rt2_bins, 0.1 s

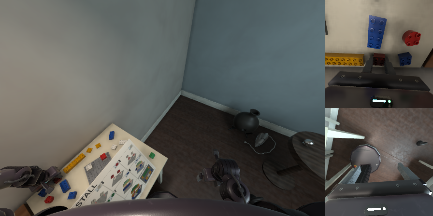R 242 -250 117, 0 0 -100, 0 -100 0, 110. L 271 629 20, 13 16 -98, -78 62 0, 31. Base. Camera 130 2 804, 67 -1 -75, -2 -100 0

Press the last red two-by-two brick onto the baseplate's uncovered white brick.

0 128 128 128 128 128 128 0 128 128 128 128 128 128 208 128 128 128
